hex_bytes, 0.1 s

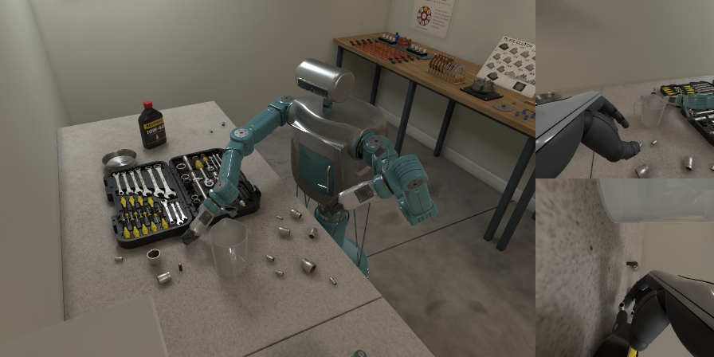R -284 938 971, -70 71 9, -19 -7 -98, 1, tips 18 34 106, 19 56 109, 6 44 68. L 187 664 815, -35 79 50, 82 0 58, 17, tips 15 -24 124, 15 -70 126, 7 -43 74. Base. Camera 1807, 0 57 82, 100 -1 0

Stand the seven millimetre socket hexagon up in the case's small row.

7897F17928147FF814FFF800800800800800800800800800800800800800800800D4D800800800800800800800800800800800800
